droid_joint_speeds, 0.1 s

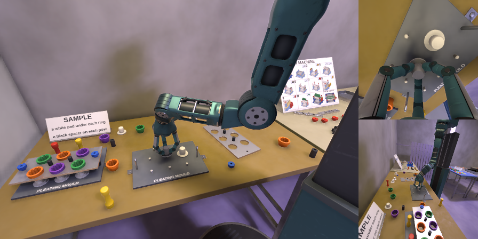R joints -37 0 92 -34 -70 -120, 386 161 53, 0 0 -100, -96 29 0, 21, tips 0 -18 152, 16 9 152, -17 10 152. Torso joints 812. Base. Camera -123 413 511, 74 -47 -49, -55 -83 -3

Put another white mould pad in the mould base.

[0.00, 0.00, -0.04, -0.01, 0.03, 0.02, 0.96, 0.000, 0.000, 0.000, 0.000, 0.000, 0.000, 0.000, 0.000, 0.000, 0.000, 0.000, 0.000, 0.00]
